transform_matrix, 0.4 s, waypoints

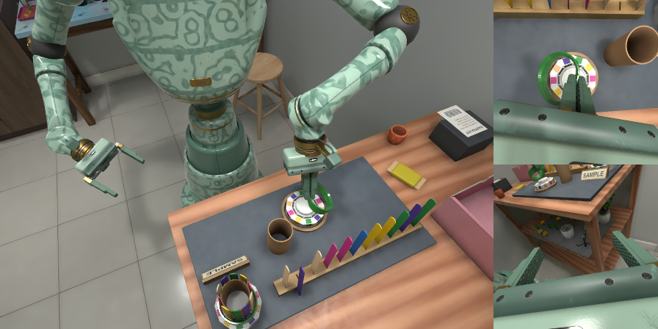R 324 -241 847, 50 80 -33, 83 -55 -6, 110. L 481 238 903, 41 2 -91, 4 -100 0, 3. Base. Camera 803 70 1495, -59 4 -81, 12 99 -4
right matrix: 0.231 0.833 0.502 0.324 0.243 -0.549 0.800 -0.241 0.942 -0.062 -0.329 0.847; gripper: 0.110
left matrix: 0.912 0.039 0.408 0.481 0.036 -0.999 0.017 0.238 0.408 -0.001 -0.913 0.903; gripper: 0.003
base: 0.000 0.000 0.000

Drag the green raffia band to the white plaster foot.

right matrix: 0.230 0.833 0.502 0.325 0.243 -0.549 0.800 -0.241 0.942 -0.062 -0.329 0.847
left matrix: 0.912 0.031 0.410 0.482 0.034 -0.999 0.000 0.210 0.410 0.014 -0.912 0.871; gripper: 0.006
